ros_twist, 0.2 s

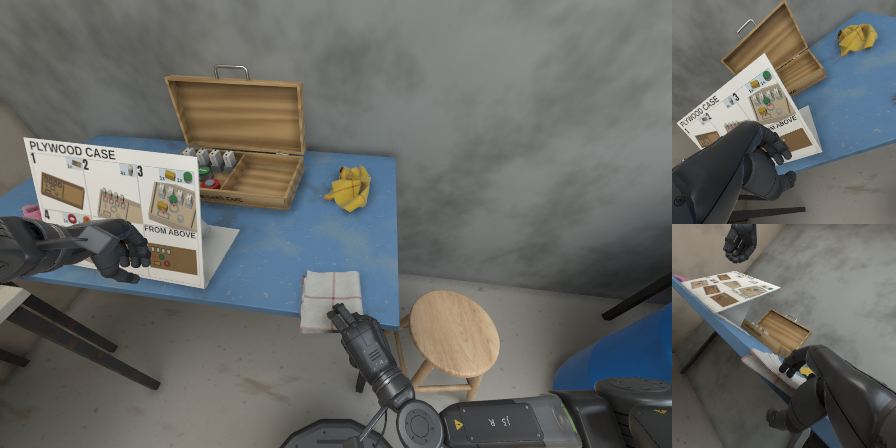R 345 -8 -11, 64 37 -67, 58 34 74, 55, tips 15 12 124, 24 82 125, 6 83 125, -10 40 66, -21 39 60. L 371 342 177, 0 0 -100, -100 -8 0, 17, tips 15 -31 124, 21 -63 125, 4 -63 125, -13 -63 122, -28 -65 109. Base. Head 0 42. Camera 112 1 561, 69 0 -72, 0 -100 0

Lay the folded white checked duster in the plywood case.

right_twist: {linear: {x: 0.008, y: 0.011, z: 0.025}, angular: {x: 0.00, y: 0.00, z: 0.00}}
right_gripper: {position: 0.047}
right_thumb: {thumb_x: 0.000, thumb_y: 0.006, thumb_z: 0.000}
right_index: {index_x: 0.000, index_y: -0.010, index_z: 0.000}
right_middle: {middle_x: 0.000, middle_y: -0.012, middle_z: 0.000}
right_ring: {ring_x: 0.000, ring_y: 0.000, ring_z: 0.000}
right_little: {little_x: 0.000, little_y: 0.000, little_z: 0.000}
left_twist: {linear: {x: 0.000, y: 0.000, z: 0.000}, angular: {x: 0.00, y: 0.00, z: 0.00}}
left_gripper: {position: 0.018}
left_thumb: {thumb_x: 0.000, thumb_y: 0.000, thumb_z: 0.000}
left_index: {index_x: 0.000, index_y: 0.000, index_z: 0.000}
left_middle: {middle_x: 0.000, middle_y: 0.000, middle_z: 0.000}
left_ring: {ring_x: 0.000, ring_y: 0.000, ring_z: 0.000}
left_little: {little_x: 0.000, little_y: 0.000, little_z: 0.000}
cmd_vel: {linear: {x: 0.000, y: 0.000}, angular: {z: 0.00}}
head: {pan: 0.00, tilt: 0.00}
